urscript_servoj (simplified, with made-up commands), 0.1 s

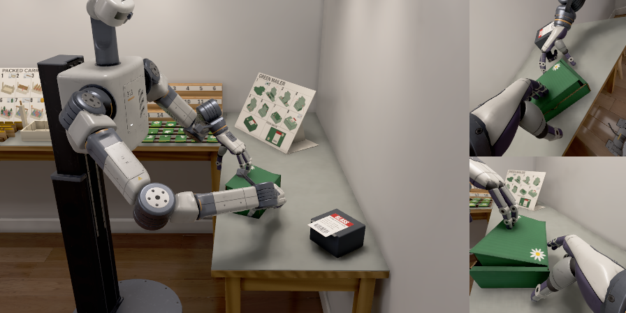R joints 51 28 -64 72 110 -53 -32, 548 -8 841, -37 44 -82, 53 82 21, 96, tips 15 -12 123, 24 106 124, 7 107 125, -10 40 67, -22 39 59. L joints 28 32 -43 134 24 -98 42, 424 98 906, -4 1 -100, -96 29 5, 84, tips 15 3 124, 21 -97 126, 5 -96 125, -13 -96 122, -27 -94 107. Torso joints 701. Base. Camera 711 -1307 1594, -18 90 -40, 98 19 0
right: servoj([0.8931, 0.4868, -1.1236, 1.2626, 1.9223, -0.9333, -0.5650])
right: rq_move(0)
right: set_thumb([0.015, -0.012, 0.123])
right: set_index([0.024, 0.106, 0.124])
right: set_middle([0.007, 0.107, 0.125])
right: set_ring([-0.010, 0.040, 0.067])
right: set_little([-0.022, 0.039, 0.059])
left: servoj([0.4826, 0.5536, -0.7589, 2.3387, 0.4251, -1.7182, 0.7359])
left: rq_move(32)
left: set_thumb([0.015, 0.003, 0.124])
left: set_index([0.021, -0.097, 0.126])
left: set_middle([0.005, -0.096, 0.125])
left: set_ring([-0.013, -0.096, 0.122])
left: set_little([-0.027, -0.094, 0.107])
set_torso([0.701])
set_base([0.000, 0.000, 0.0000])

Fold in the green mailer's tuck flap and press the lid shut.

right: set_middle([0.007, 0.106, 0.125])
right: set_ring([-0.010, 0.040, 0.066])
right: set_little([-0.021, 0.039, 0.060])
left: servoj([0.4824, 0.5526, -0.7557, 2.3338, 0.4337, -1.7190, 0.7350])
left: rq_move(36)
left: set_index([0.021, -0.096, 0.125])
left: set_middle([0.005, -0.093, 0.126])
left: set_little([-0.028, -0.097, 0.106])
set_base([0.000, 0.000, -0.0002])
